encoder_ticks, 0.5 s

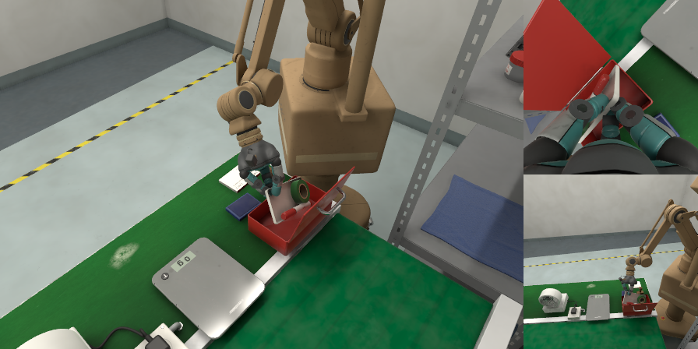R joints -52 40 152 38 76 80, 259 507 138, -33 56 -76, 73 -36 -58, 0, tips 0 -13 120, 7 4 119, -8 5 119. Torso joints 86. Camera 322 1138 783, -5 -73 -68, -100 7 0
1454,2500,3779,2482,2916,2962,0,0,-13,120,7,4,119,-8,5,119,86

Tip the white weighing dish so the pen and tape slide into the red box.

1356,2423,3727,2231,2851,3172,14,0,13,95,-18,-8,92,18,-9,89,86
